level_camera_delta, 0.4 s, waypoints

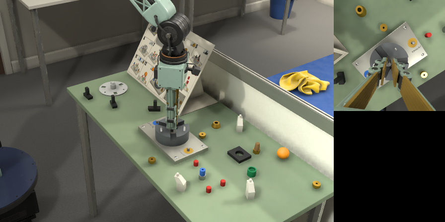R 27 852 1234, 0 100 0, -19 0 -98, 16. Base. Camera 1693, 1 55 84, 100 -1 0

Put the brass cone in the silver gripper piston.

R500497500500502500510 B500500500
